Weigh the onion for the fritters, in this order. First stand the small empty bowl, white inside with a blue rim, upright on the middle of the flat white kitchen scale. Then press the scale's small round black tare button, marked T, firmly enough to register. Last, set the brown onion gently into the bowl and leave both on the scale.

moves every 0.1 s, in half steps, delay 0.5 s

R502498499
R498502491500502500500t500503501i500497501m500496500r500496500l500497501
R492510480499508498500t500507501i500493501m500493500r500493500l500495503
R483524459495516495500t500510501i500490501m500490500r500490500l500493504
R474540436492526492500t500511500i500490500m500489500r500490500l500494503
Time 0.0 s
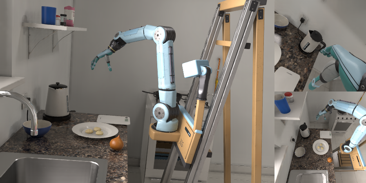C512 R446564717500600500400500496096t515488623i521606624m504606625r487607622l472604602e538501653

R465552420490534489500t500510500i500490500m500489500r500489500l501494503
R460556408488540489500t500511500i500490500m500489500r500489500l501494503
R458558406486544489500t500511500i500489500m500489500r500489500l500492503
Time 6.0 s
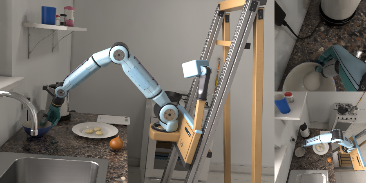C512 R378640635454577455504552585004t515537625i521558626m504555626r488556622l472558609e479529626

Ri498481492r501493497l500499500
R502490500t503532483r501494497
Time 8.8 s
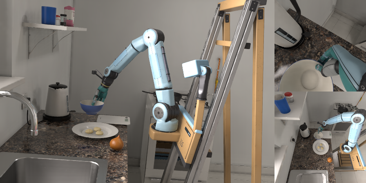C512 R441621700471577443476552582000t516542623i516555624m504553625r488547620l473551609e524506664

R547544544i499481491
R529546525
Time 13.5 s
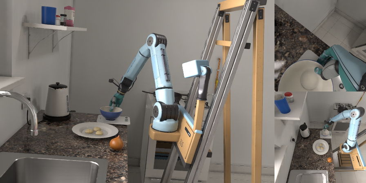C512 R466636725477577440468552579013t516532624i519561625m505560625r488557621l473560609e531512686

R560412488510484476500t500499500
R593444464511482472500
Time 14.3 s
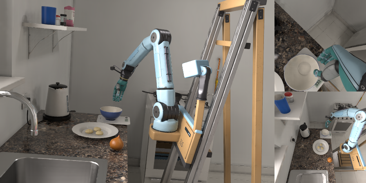C512 R476614726494582443468552579029t515525624i521569625m504569625r488569622l473571609e535505670

R540498479
hold
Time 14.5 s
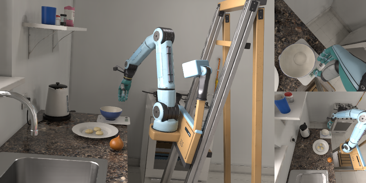C512 R488612720506584447469552580029t515525624i521569625m504569625r488569622l473571609e540502659

hold
hold
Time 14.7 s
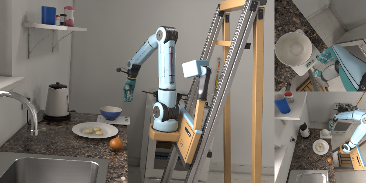C512 R495612716513585449469552579029t515525624i521569625m504569625r488569622l473571609e542501656

hold
hold
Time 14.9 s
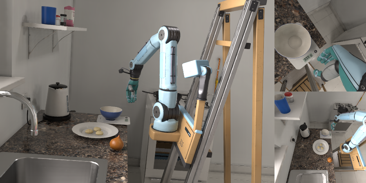C512 R501612714517585450470553579029t515525624i521569625m504569625r488569622l473571609e544500651

hold
hold
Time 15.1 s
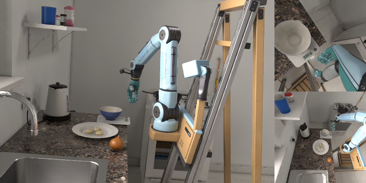C512 R502612713518585450470553579029t515525624i521569625m504569625r488569622l473571609e545500650

hold
Rt504502500i501504500m500501500
Rt528515497i502523500m499513503r499506501l500501500
Rt547535485i503548492m499542502r498527502l497509500
Rt546552469i504561478m500569487r497546496l492527494
R502498500t521559457i504547475m501565477r496558483l489542483
Rt493549462i503527480m501541476r497548475l492537481
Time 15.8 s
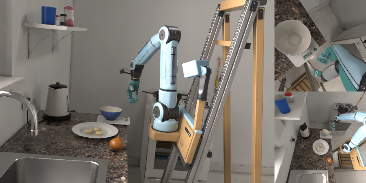C512 R502612713519585450470553579029t515525624i521569625m504569625r488569622l473571609e545500650

Rt490527478i501511490l495524483
Rt495508493i501503498m500503497
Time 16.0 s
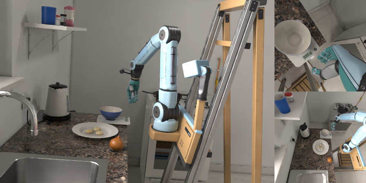C512 R502612713519585450470553579033t532532624i522583626m504577627r487573623l472572609e545500650

Rt497496506i501493507m500475517r500493506l499502498
Rt492488515i502485513m500419517r502451522l503478514
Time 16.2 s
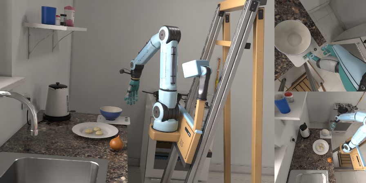C512 R502612713519585450470553579045t568565604i525625613m503625623r485605622l467589607e545500650

Rt483483517i502474518m501394477r506405500l511434510
Rt475482512i502481512m501421441r507408453l517420477
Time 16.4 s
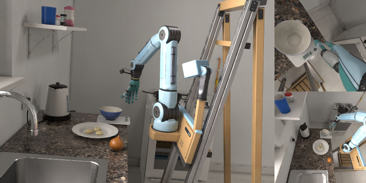C512 R502612713519585450470553579032t563597578i526640601m504649606r483637605l462615593e545500650

Rt481487507i501488507r504446441l512444455
Rt490494502i500493504r502488461l508482458
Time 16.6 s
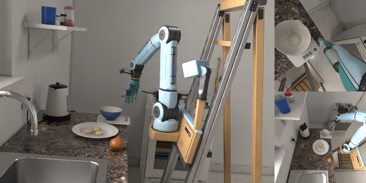C512 R502612713519585450470553579030t561601575i527642599m504650605r483643600l460621588e545500650

Rt498497501i499494503m500500493l503499482
Rr500501494l501501495
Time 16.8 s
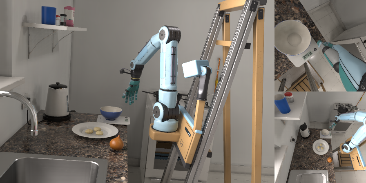C512 R502612713519585450470553579005t555594586i528631609m504595627r484612618l462608598e545500650

R500506498t500499500l501500498
R500520498t500499499
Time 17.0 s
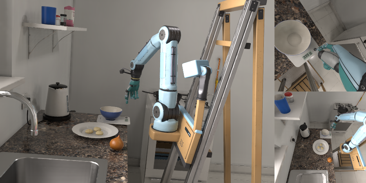C512 R502612713519585450470553579000t538583594i529617618m505540578r489539584l473543585e545500650

R502542499
R502566499
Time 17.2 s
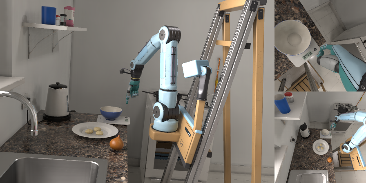C512 R502612713519585450470553579000t533579595i529612620m505540565r490536563l478538557e545500650

R502582499
R502590499
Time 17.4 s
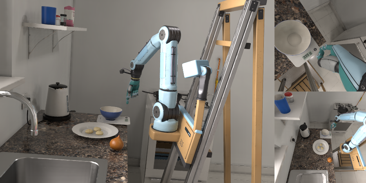C512 R502612713519585450470553579000t533578595i529610621m505540564r490537560l478538556e545500650

R502580499
R502562499502500500500
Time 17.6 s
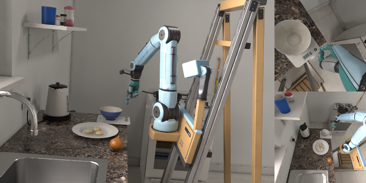C512 R502614713519585450470553579000t533578595i528610621m505540564r490537559l478538555e545500651

R503540497
hold
